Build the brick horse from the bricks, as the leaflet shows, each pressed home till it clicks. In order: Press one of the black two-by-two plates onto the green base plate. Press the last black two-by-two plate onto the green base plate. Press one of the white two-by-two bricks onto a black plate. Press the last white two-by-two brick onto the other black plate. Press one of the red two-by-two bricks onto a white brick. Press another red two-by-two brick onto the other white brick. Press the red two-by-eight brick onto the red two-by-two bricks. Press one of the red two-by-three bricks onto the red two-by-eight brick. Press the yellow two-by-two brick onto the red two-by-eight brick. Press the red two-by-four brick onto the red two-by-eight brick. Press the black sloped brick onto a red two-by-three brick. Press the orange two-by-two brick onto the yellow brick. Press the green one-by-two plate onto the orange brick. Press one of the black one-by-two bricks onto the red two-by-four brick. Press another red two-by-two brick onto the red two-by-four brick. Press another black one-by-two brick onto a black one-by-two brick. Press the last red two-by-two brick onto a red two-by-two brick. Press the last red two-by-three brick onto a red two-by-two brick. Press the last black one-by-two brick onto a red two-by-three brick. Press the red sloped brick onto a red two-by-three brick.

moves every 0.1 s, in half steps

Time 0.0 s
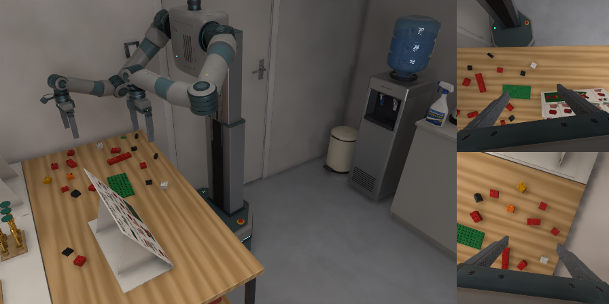C532 R296715641500600500437500577128e346677704 L404684579500600500563500423128e475621532

R502498502 L502498502
L510498497500492500500
L523500489500478500500
L536500482500466500500
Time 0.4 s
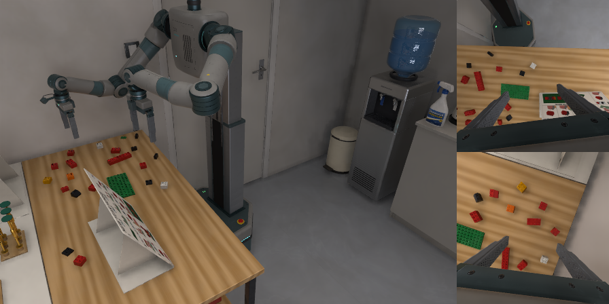C532 R296715641500600500437500577128e346677704 L406684578500600500569500427128e477621532

L546500476498458500500
L549500474498454500500
L551502474500452500500
L549502474500452500500
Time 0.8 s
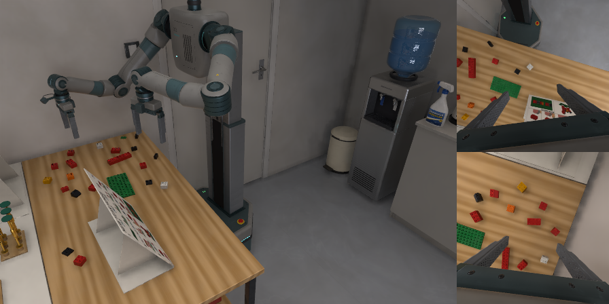C532 R296715641500600500437500577128e346677704 L414685573500600500585500448128e486621531

L549502474500452500500
L549500474500452500500
L551500474500452500500
L551500474500452500500
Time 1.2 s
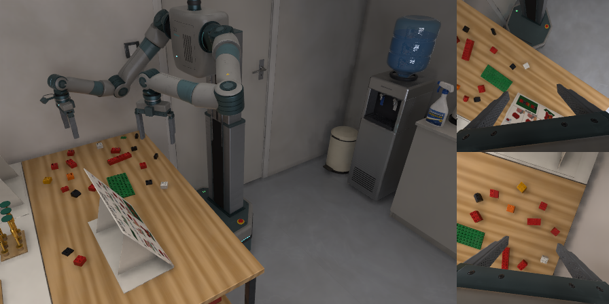C532 R296715641500600500437500577128e346677704 L422685568500600500597500474128e497620531

L551500474500452500500
L549502474500452500500
L549502474500452500500
L549502474500452500500
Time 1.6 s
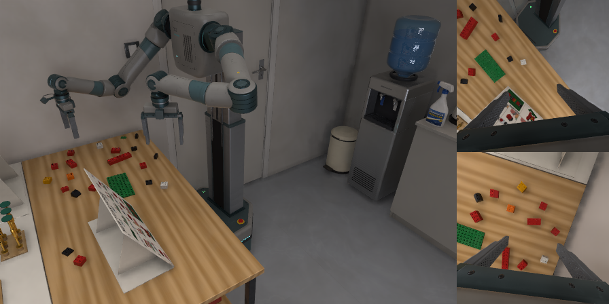C532 R296715641500600500437500577128e346677704 L430686564500600500600500499128e509619532

L549500474500452500500
L546500476500456500500
L540500479500462500500
L529500487500472498500
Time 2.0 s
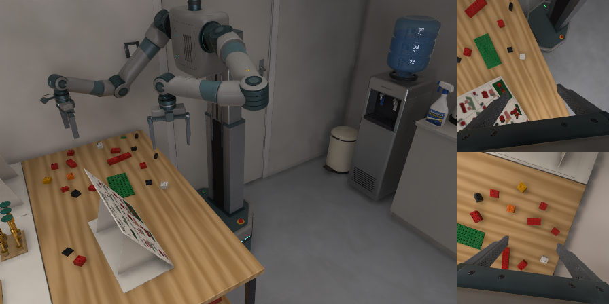C532 R296715641500600500437500577128e346677704 L438686559499600500596501527128e519617533

L517498494
L506498499
hold
hold
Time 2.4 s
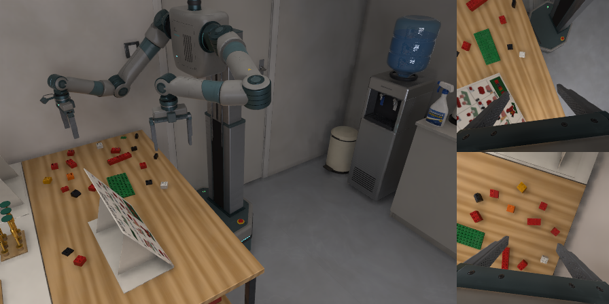C532 R296715641500600500437500577128e346676704 L439686558500600500595500531128e521616534

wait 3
L501496506
hold
L501496506
hold
